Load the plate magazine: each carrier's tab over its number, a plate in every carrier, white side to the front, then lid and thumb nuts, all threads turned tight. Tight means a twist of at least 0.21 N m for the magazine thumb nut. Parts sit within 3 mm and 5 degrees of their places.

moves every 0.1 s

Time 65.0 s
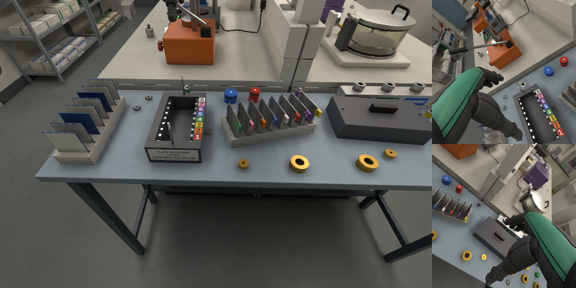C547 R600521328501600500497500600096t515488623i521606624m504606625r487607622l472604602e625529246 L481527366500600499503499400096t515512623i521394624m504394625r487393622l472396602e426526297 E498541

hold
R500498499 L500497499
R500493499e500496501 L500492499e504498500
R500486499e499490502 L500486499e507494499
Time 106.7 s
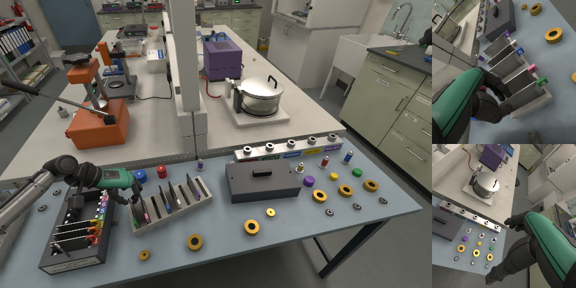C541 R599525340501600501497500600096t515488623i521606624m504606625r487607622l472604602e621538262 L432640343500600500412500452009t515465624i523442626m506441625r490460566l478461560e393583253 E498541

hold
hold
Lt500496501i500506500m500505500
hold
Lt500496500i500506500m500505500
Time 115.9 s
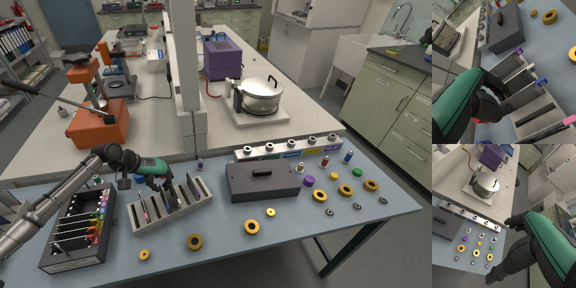C541 R599525340501600501497499600096t515488623i521606624m504606625r487607622l472604602e621538262 L455639355500600500412500453007t515464624i524442626m506442625r490460566l479461559e405585267 E498541

Li500507499m500505500
Lt500496500i500505499m500505500
L500493500t500497499i499503499m500501500
L500482500t501489496i498505498m500503498r500500498l500500499
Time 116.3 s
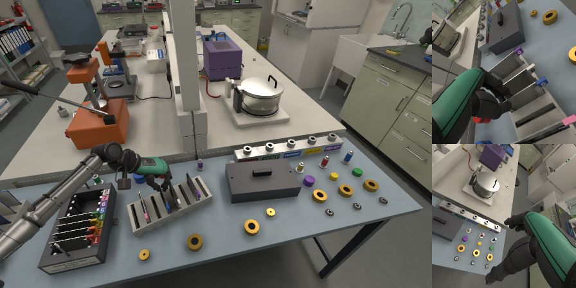C541 R599525340501600501497500600096t515488623i521606624m504606625r487607622l472604602e621538262 L455639355500600500412500453000t515461625i524447626m506447626r490460566l479461559e405585267 E498541

L500468500t502482492i498508496m499506495r500500497l501500497
L500457499t502480492i498510496m499508496
L500448499500498500500m499508496r500500497l501499497
L500440499500496500500i497510496r500500497
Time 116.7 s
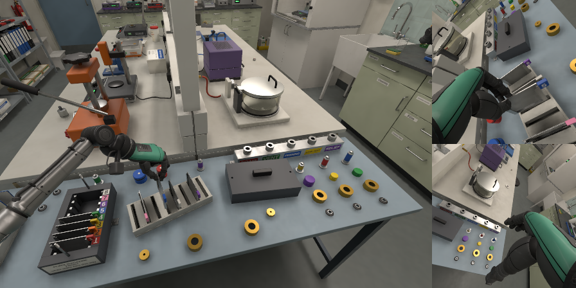C541 R599525340501600500497500600096t515488623i521606624m504606625r487607622l472604602e621538262 L455622355500600501412500452000t515459624i524448625m506447625r490460563l479461556e401581268 E498541

L492444497500491500500l500500498
L476458492500483499500r500500497l500500498
L459477486500476498500
L447491482500472498500r500499497l500499498
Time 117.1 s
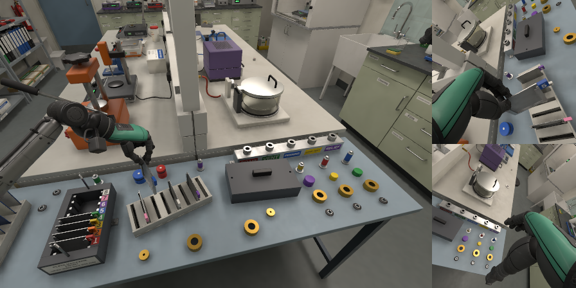C541 R599525340501600500497500600096t515488623i521606624m504606625r487607622l472604602e620538262 L445604352501600501425501434000t515459624i524447625m506447625r490460559l479460554e392576263 E498541

L441498480500470498500
L440500480501470498500
L441500481501470498500r500499499l500499498e476481453
L442500481500470498500
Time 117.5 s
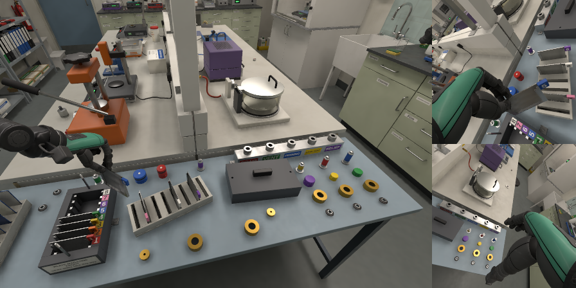C541 R599525340501600500497500600096t515488623i521606624m504606625r487607622l472604602e621538262 L420604344503600503461504408000t515459624i524448625m506447625r490459557l478459552e380570243 E498541

L442499482500470498500
L441500482501470499500r500499499e493490464
L446505483501472499500
L455514485500476499500
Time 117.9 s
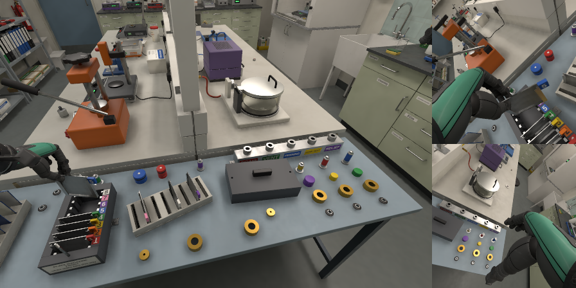C541 R599525340501600501497500600096t515488623i521606624m504606625r487607622l472604602e621538262 L396604337504600506503506400000t515459624i524448625m506447625r490458556l478458551e377566228 E498541

L470525491500483499500
L485536496499490500500
L496541499499495500500
L499536500500497500500
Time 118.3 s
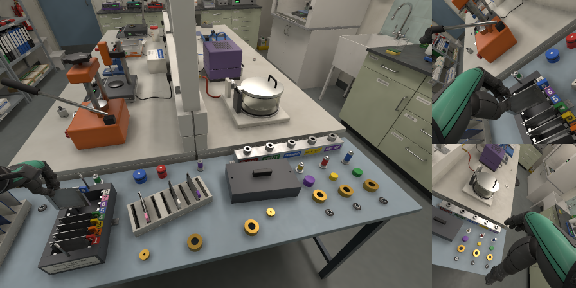C541 R599524340501600501497499600096t515488623i521606624m504606625r487607622l472604602e621538262 L388617334504600506520505402000t515459624i524448625m506447625r490458556l478458551e380572224 E498541

L500525500
L500512500
hold
hold
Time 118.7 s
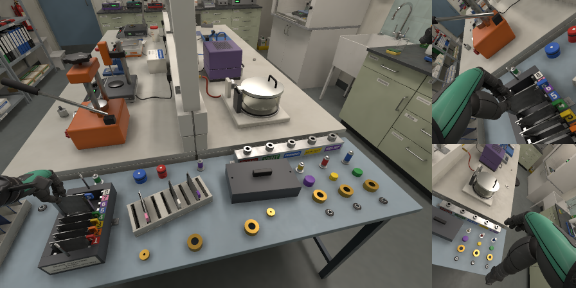C541 R599525340501600501497499600096t515488623i521606624m504606625r487607622l472604602e621538262 L388624335503600507521506402000t515459624i524448625m506447625r490458556l478458551e382574223 E498541

hold
L501506498500497500500
L502513497501495499500
L502517498
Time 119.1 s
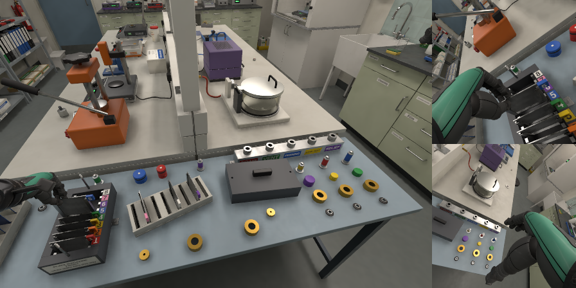C541 R599525340501600501497500600096t515488623i521606624m504606625r487607622l472604602e621538262 L389627334504600507524506403000t515459624i524448625m506447625r490458556l478458551e383576222 E498541

L500518500
L500522500
L500525500
L501521500
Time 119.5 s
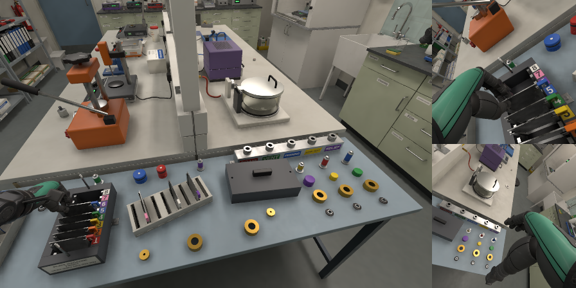C541 R599525340501600501497499600096t515488623i521606624m504606625r487607622l472604602e621538262 L389636334504600507525506403000t515459624i524447625m506447625r490458556l478458551e386580223 E498541

L500513500
L500507499
hold
hold
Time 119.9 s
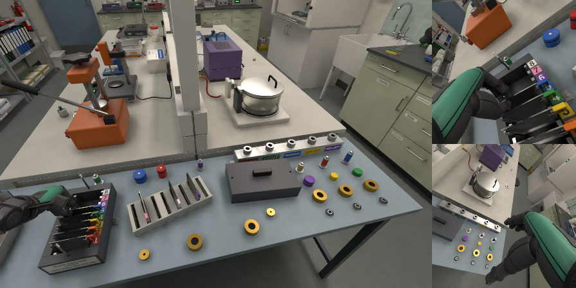C541 R599525340501600501497499600096t515488623i521606624m504606625r487607622l472604602e621538262 L389640334504600508525506403000t515459624i524447625m506447625r490458556l478458551e387581223 E498541

hold
Lt502486495i498508497m500506497r500499500
L500500500t501495499i499503499m500502499
L500500501t500501500i500499500m500499500r500501500
Lt500501500i500499500m500499500r500501500
Lt500502500i500498500m500498500
Lt500502500i500498500m500498500
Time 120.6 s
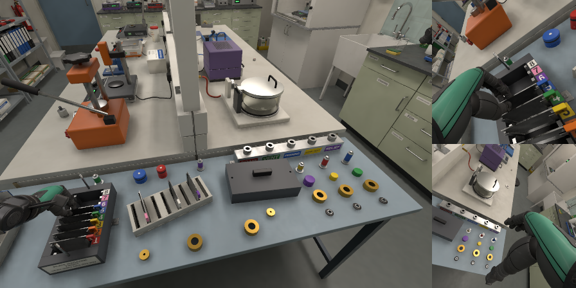C541 R599525340501600501497499600096t515488623i521606624m504606625r487607622l472604602e621538262 L389640334504600508525506403001t514461624i524446626m506445625r490458556l478458551e387581223 E498541

Lt500503500i500497500m500497500
Li500496500r500500502l500501501
Lr500500503l500501503
hold
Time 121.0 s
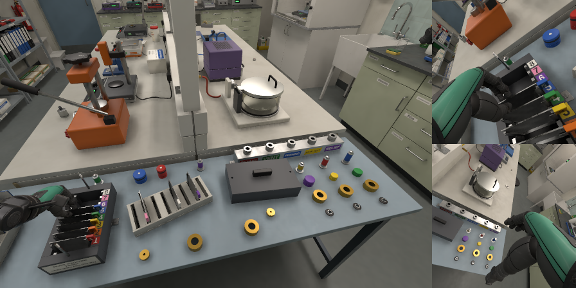C541 R599525340501600501497500600096t515488623i521606624m504606625r487607622l472604602e621538262 L389640334504600508525506403007t514464624i524442626m506442625r490458558l478459552e387581223 E498541

L500499500
L500497500r500501501
L500493500
L500482500r500501503l500500502
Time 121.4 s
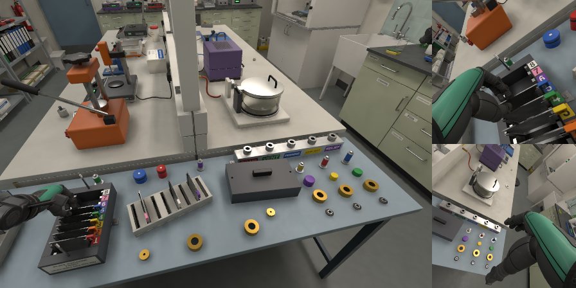C541 R599525340501600501497500600096t515488623i521606624m504606625r487607622l472604602e621538262 L389639334504600508525506403007t514464624i524441626m506442625r491459560l478459554e387581223 E498541

L501469500t500501500r500502503
L507456501500502500500m500499500r500502503
L516452504500506500500r500500502l500500502e486480506
L534467512499514501500t501501500r499499503l501501504e488484518
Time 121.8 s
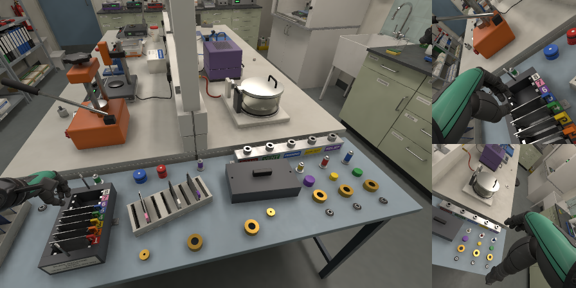C541 R599525340501600500497500600096t515488623i521606624m504606625r487607622l472604602e621538263 L392623335504600508522507403008t514465624i524441626m506441625r491461563l478460556e382575223 E498541

L552486520499523502500e494493530
L561498524499527502500r500500502l500500501e502504537
L563500525499528501500r500500501l500501501e510512540
L564500525499528501500
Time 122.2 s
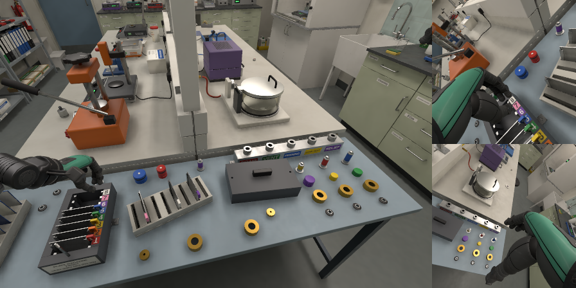C541 R599525340501600501497499600096t515488623i521606624m504606625r487607622l472604602e621538262 L415619344503600505486505401009t515465624i524441626m506441625r490460566l478460559e383576237 E498541

L564500525499528501500
L564500525500528501500
L564500526500528501500
L565500526500528501500
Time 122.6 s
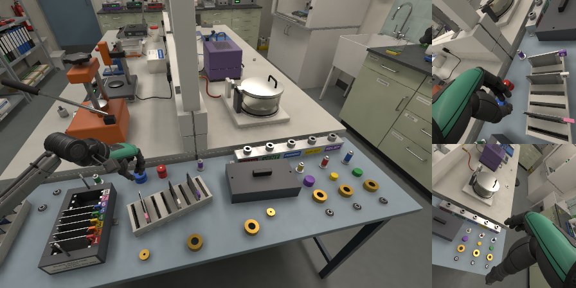C541 R599524340501600501497499600096t515488623i521606624m504606625r487607622l472604602e621538263 L442619354503600502448503415009t515465624i524441626m506441625r490460566l478461560e393582257 E498541

L565499526499528502500
L564500525499528502500
L561502524500526501500
L547514518500520500500
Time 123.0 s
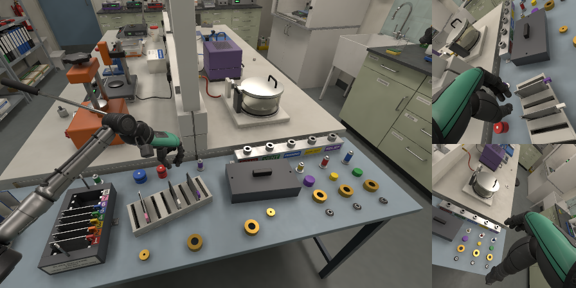C541 R599525340501600501497500600096t515488623i521606624m504606625r487607622l472604602e621538262 L469619364500600500419500442009t515465624i524441626m506441625r490460566l478461560e411581277 E498541

L530526511500513500500
L513532505501506500500
L503530501
L499519500
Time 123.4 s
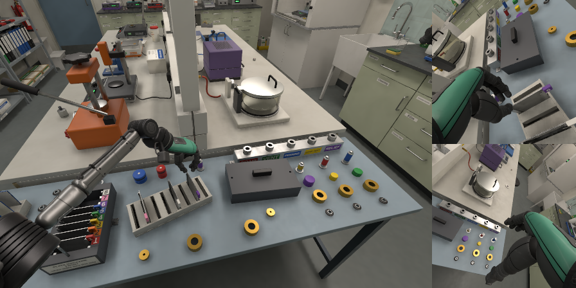C541 R599525340501600501497500600096t515488623i521606624m504606625r487607622l472604602e621538262 L477631367500600500412500453009t515465624i524441626m506441625r490460566l478461560e421582282 E498541

hold
L500500500
hold
L500501499
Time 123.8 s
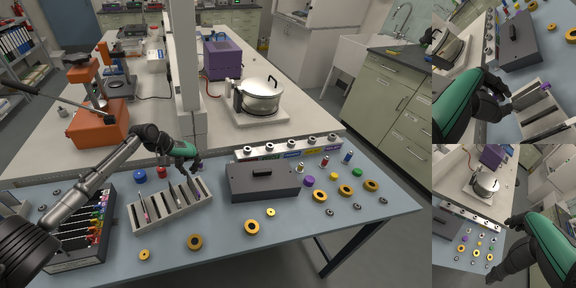C541 R599525340501600501497500600096t515488623i521606624m504606625r487607622l472604602e621538262 L477633367500600500412500452009t515465624i524441626m506441625r490460566l478461560e421582281 E498541

L500506499
L500512499500501500500
L501515499
L501513500
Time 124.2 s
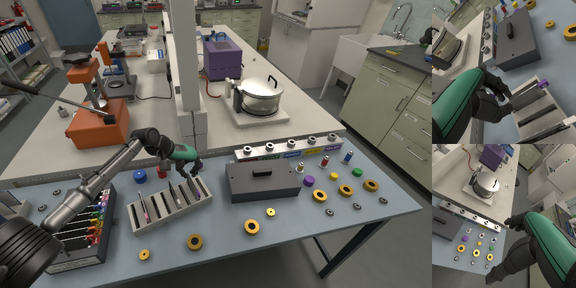C541 R599525340501600501497499600096t515488623i521606624m504606625r487607622l472604602e621538262 L477637367500600500412500453009t515465624i524441626m506441625r490460566l478461560e422583281 E498541

L500508500
hold
hold
hold
Lt500495500i500506500m500504500
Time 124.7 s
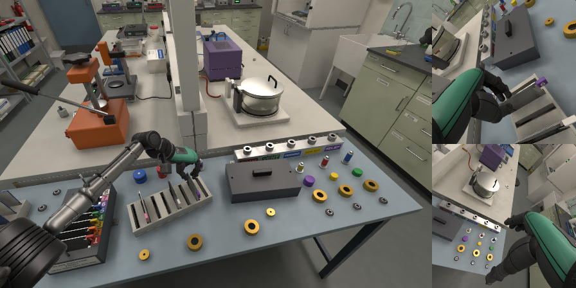C541 R599525340501600501497499600096t515488623i521606624m504606625r487607622l472604602e621538262 L477639367500600500412500453009t515465624i524441626m506441625r490460566l478461560e423583281 E498541

hold
Li500507499m500504500
Lt500496500i500505499m500505500
L500493500t500501500i500501500
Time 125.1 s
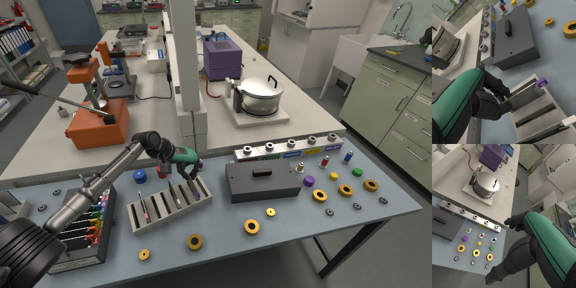C541 R599525340501600501497500600096t515488623i521606624m504606625r487607622l472604602e621538262 L477639367500600500412500453000t515461625i524447626m506446625r490460566l478461560e423583281 E498541

L500481500t500497499i499502499m500500499
L500467500t501488496i498506498m500502498r500499498l501499498
L500455499t502481492i498509496m500505496r500500497
L500445499500498500500t502480492i498510496m499507496l501499497
